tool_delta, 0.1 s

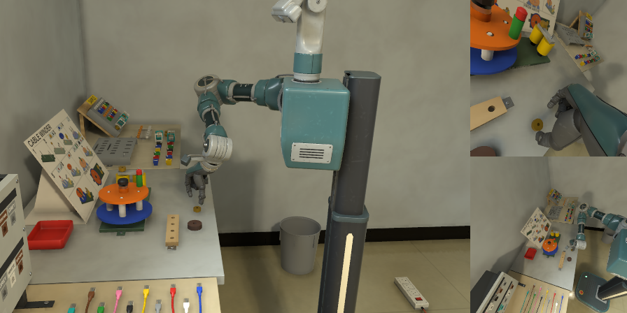R -113 585 1290, 0 100 0, -59 0 81, 32, tips 15 15 125, 15 79 125, 7 44 74, -10 40 66, -22 39 60. Base. Camera 1456, 1 32 95, 100 -3 0

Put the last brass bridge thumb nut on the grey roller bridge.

R497494511501500499499t500500500i500500500m500500500r500500499l500500500 B500500500
